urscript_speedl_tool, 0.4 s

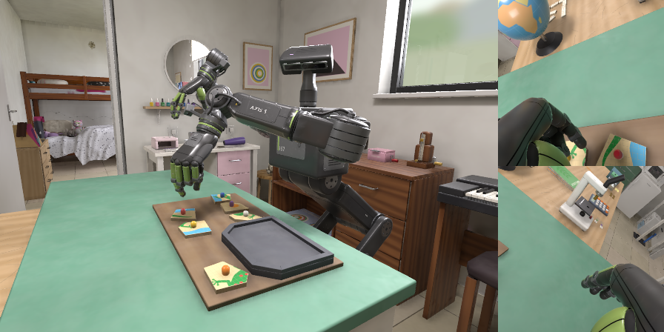R -199 31 1010, 0 100 0, -85 0 -52, 96, tips 15 -12 123, 21 106 124, 4 106 125, -13 107 122, -28 104 102. L -142 193 655, 0 99 15, 62 -12 78, 15, tips 15 -26 125, 15 -67 126, 6 -44 74, -10 -40 66, -21 -39 60. Camera 1083, 0 20 98, 100 -1 0

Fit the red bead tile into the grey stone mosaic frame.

speedl(in_tool([-0.001, 0.000, 0.000, 0.00, 0.00, 0.00]), a=5) # right
rq_move(0) # right
set_thumb([0.000, 0.000, 0.000]) # right
set_index([0.000, 0.000, 0.000]) # right
set_middle([0.000, 0.000, 0.000]) # right
set_ring([0.000, 0.000, 0.000]) # right
set_little([0.000, 0.000, 0.000]) # right
speedl(in_tool([0.063, -0.005, -0.018, 0.25, -0.18, 0.00]), a=5) # left
rq_move(216) # left
set_thumb([0.000, 0.000, 0.000]) # left
set_index([0.000, 0.000, 0.000]) # left
set_middle([0.000, 0.000, 0.000]) # left
set_ring([0.000, 0.000, 0.000]) # left
set_little([0.000, 0.000, 0.000]) # left
